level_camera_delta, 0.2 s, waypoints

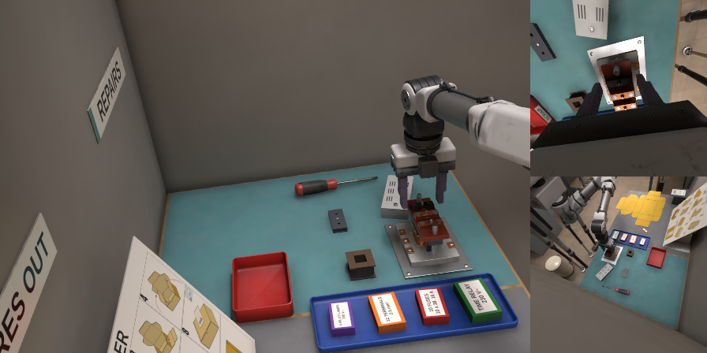R 225 684 945, 0 100 0, 100 0 6, 60. Base. Camera 785, -7 53 84, 99 13 0

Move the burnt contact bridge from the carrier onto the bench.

R501509500500500500500 B500500500
